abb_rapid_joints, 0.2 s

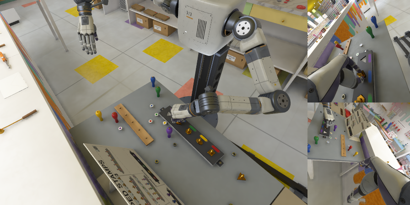R joints -39 117 42 97 129 -55 -32, 540 -319 1113, 0 0 -100, 65 76 0, 96, tips 15 -12 123, 21 106 124, 4 106 125, -13 107 122, -28 104 102. L joints 27 50 -27 112 79 -74 -33, 479 204 900, 2 -4 -100, -36 93 -4, 3, tips 16 -34 124, 16 -59 126, 7 -44 67, -10 -42 59, -22 -41 54. Torso joints 695. Base. Camera 885 500 1638, -42 -48 -77, -71 70 -5
T_ROB_R: MoveAbsJ [-38.5,116.7,41.7,97.2,129.0,-54.7,-31.9], vmax, fine, tool0;
T_ROB_R: g_MoveTo 96.0;
T_ROB_R: Set_thumb [15.0,-12.0,123.1];
T_ROB_R: Set_index [21.1,105.7,124.2];
T_ROB_R: Set_middle [4.0,106.3,125.3];
T_ROB_R: Set_ring [-12.5,106.7,121.6];
T_ROB_R: Set_little [-28.1,104.4,102.2];
T_ROB_L: MoveAbsJ [27.1,49.5,-26.5,111.6,79.4,-74.3,-33.0], vmax, fine, tool0;
T_ROB_L: g_MoveTo 2.8;
T_ROB_L: Set_thumb [15.9,-33.6,124.4];
T_ROB_L: Set_index [15.6,-59.0,125.9];
T_ROB_L: Set_middle [6.6,-43.7,66.8];
T_ROB_L: Set_ring [-9.9,-41.9,59.3];
T_ROB_L: Set_little [-21.9,-40.9,53.7];
Set_torso [695.0];
Set_base [0.0,0.0,0.0];

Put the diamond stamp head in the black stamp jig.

T_ROB_R: MoveAbsJ [-38.7,116.9,41.8,97.1,129.1,-54.7,-32.0], vmax, fine, tool0;
T_ROB_R: Set_ring [-12.6,106.7,121.6];
T_ROB_L: MoveAbsJ [26.7,49.4,-26.7,111.1,79.1,-73.9,-33.5], vmax, fine, tool0;
T_ROB_L: g_MoveTo 0.1;
T_ROB_L: Set_thumb [16.6,-39.0,123.1];
T_ROB_L: Set_index [16.0,-53.9,124.5];
T_ROB_L: Set_middle [6.6,-43.6,66.6];
T_ROB_L: Set_ring [-10.0,-41.2,59.2];
T_ROB_L: Set_little [-21.6,-40.9,53.6];
Set_base [0.0,0.2,0.0];
